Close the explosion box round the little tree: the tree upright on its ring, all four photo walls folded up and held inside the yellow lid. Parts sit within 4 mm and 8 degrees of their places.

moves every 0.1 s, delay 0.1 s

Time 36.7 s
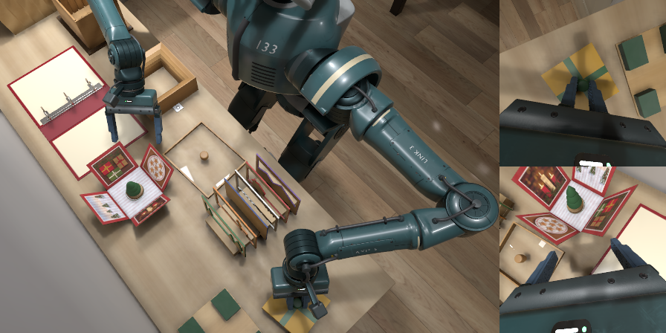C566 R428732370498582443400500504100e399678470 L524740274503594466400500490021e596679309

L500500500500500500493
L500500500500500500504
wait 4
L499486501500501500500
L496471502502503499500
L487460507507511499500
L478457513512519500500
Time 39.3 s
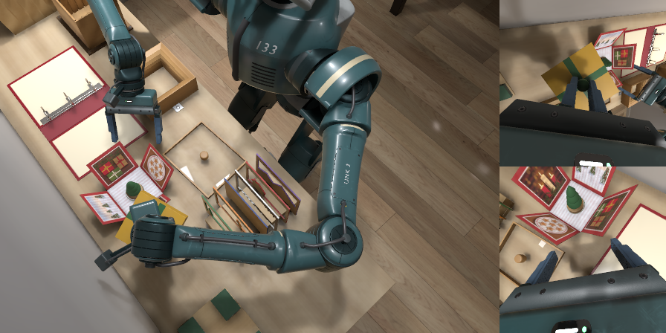C566 R428732370498582443400500504100e399678470 L441707311471589536481458589021e527680294

L458515518498513510500
L470511513498509507500
L485506506499505504500
L495502502
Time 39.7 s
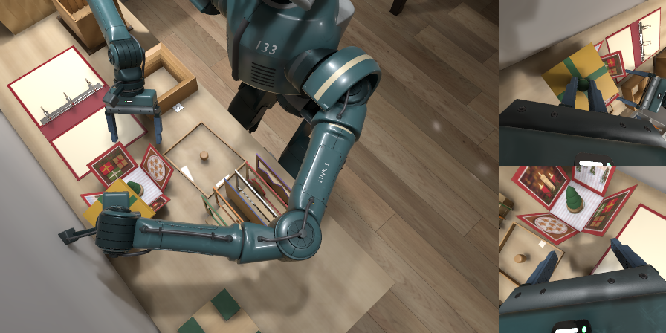C566 R428732370498582443400500504100e399678470 L425713318468586540502459591021e516683298

hold
hold
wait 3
L501500499
hold
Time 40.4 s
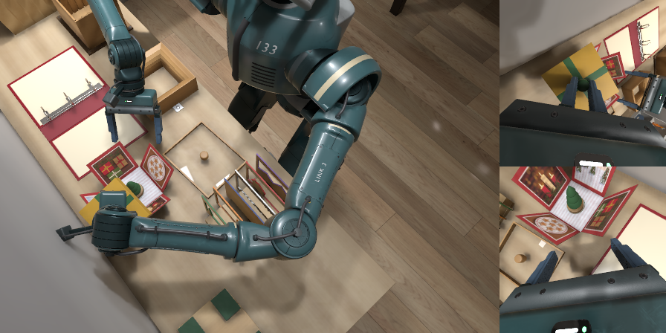C566 R428732370498582443400500504100e399678470 L425713318467586540503459591021e516683298

hold
hold
R501498499499501500500 L499507501
R502496498 L499513501501500501500e503504499
R502496497 L499516502
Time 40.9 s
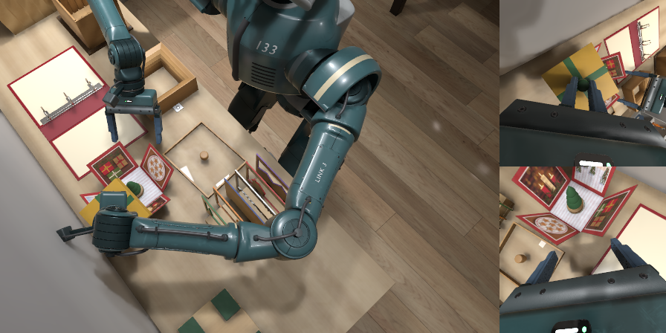C566 R428732369497582442400500504100e399678469 L425715318467586540503459591021e517684298

R501498497 L501513502
R500499495 L501508504
R499497493 L500502506499500500500
R499496490 L500496510
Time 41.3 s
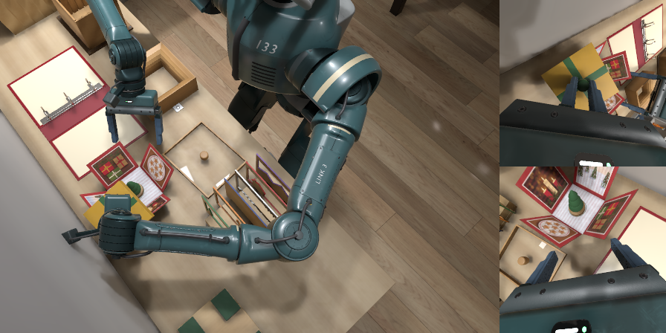C566 R429731368497582442400500504100e398677467 L425719319466585540503458591021e518686298

R499495489 L500492514498500500500
R500495489 L500491516498500500500
R499495489 L501492517497500500500
R499496489 L501492517497500500500
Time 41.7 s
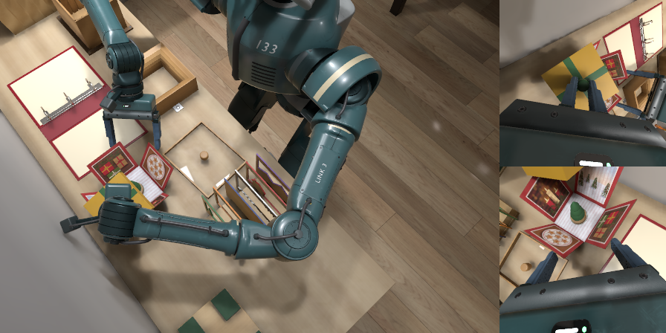C566 R428729363497582442400500504100e398676463 L425716325466586538503461592021e517684298

R499497488 L501493517497500500500
R500497489 L501495517497501500500
R499497489 L501496518496501501500
R499497489 L501497519496500501500
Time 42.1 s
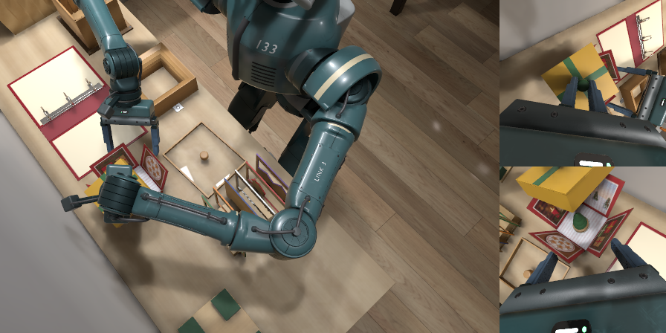C566 R428727358497582443400500504100e398675458 L425714332466588534504466594021e516682298

R499497489 L501498519496500500500
R500498491 L500499515496500500500
R499499493 L500500511497500500500
R500499491 L500500506498500500500
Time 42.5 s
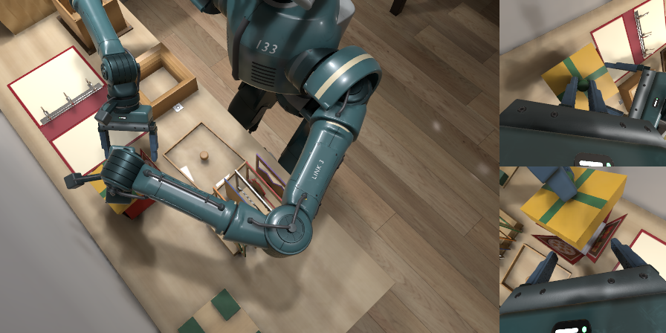C566 R428726355497582442400500504100e398675455 L425713338466590529504471596021e514681299

R500499487 L500500503498500500500
R499499485 L500501501497500500500
R499500486 L500502501496500500500
R499501491 L500502502495500500500e499493501
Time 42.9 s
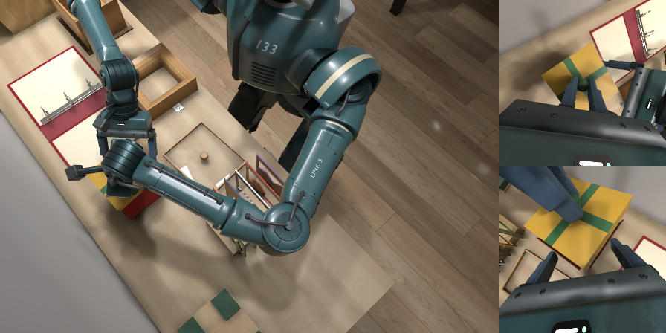C566 R428726350497582442400500504100e399675450 L425713340466591525504475597021e513680299

R499502495 L500503503494500500500
R500504498 L500504503493500500500
R500506500 L500505503492500501500
R500507500 L501506502494500501500
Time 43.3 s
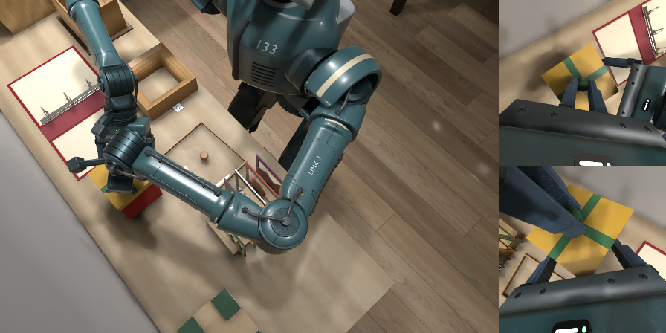C566 R428727347497582442400500504100e399676448 L425715341466593516504485599021e511677300

R500507501 L501507502496500500500
R500505506 L500507501496500500500
R501503512 L500507502494500500500
R501501516 L500506501493500500500
